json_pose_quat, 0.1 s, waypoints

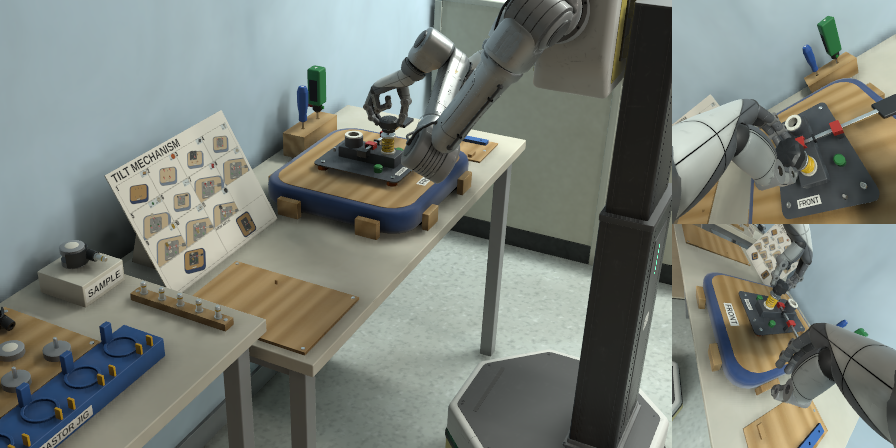R 404 -258 180, 0 1 -100, 76 65 1, 26, tips 15 29 134, 26 72 136, 7 72 135, -11 43 71. L 524 -21 200, 0 0 -100, -98 -18 0, 41, tips 14 -21 134, 25 -78 135, 7 -77 135, -11 -46 60. Base. Camera -458 1999 1116, 43 -77 -48, -87 -49 0
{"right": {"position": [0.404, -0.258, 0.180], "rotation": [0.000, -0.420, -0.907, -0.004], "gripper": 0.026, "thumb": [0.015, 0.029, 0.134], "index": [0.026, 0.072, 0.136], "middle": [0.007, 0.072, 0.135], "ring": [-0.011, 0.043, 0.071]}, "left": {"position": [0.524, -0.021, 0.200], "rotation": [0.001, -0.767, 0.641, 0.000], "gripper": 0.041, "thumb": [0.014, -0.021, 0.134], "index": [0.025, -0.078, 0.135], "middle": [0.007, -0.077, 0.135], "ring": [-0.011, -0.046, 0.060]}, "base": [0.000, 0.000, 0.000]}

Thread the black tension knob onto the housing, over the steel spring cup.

{"right": {"rotation": [0.000, -0.424, -0.906, -0.003]}, "left": {"position": [0.524, -0.020, 0.197], "rotation": [0.001, -0.766, 0.642, 0.002], "gripper": 0.026, "thumb": [0.014, -0.042, 0.129], "index": [0.024, -0.067, 0.133], "middle": [0.007, -0.067, 0.132]}}
